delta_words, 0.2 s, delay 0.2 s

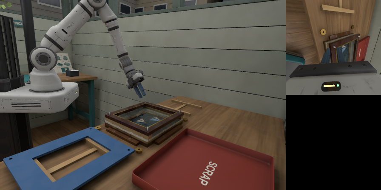R 9 250 938, 49 77 -40, 60 -64 -48, 21. Base. Camera 351, 1 26 97, 100 -5 0

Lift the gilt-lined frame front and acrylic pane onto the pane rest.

R left 60 down 16 near 51 tipnear 21 tipright 27 B500500500
